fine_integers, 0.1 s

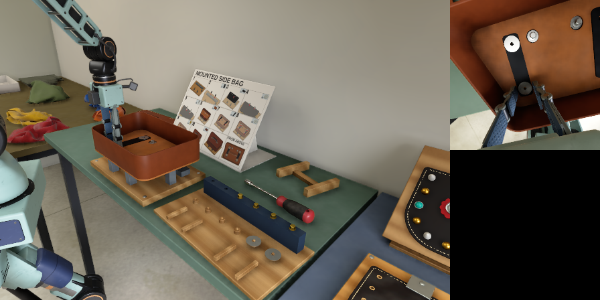R 300 230 100, 1 0 -100, 38 -93 0, 40. Base. Camera 276 -727 477, 36 84 -41, 92 -39 2
29951,22985,10026,-30822,-6006,-91,3995,0,0,0

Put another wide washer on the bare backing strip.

29932,23031,11726,-30818,-6009,-90,4803,-3,-17,0
